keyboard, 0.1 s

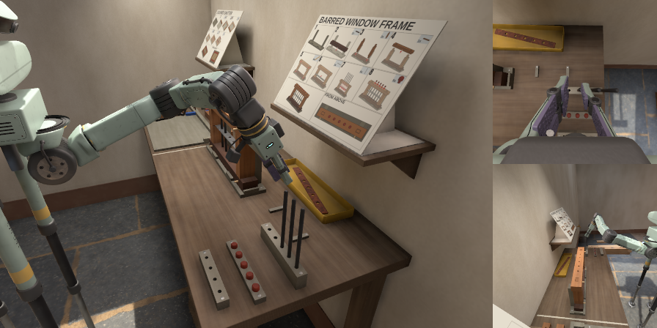R 85 356 607, 45 87 20, 39 0 -92, 22. Base. Camera 622, 0 48 88, 100 0 0

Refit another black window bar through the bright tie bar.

> d2 s2
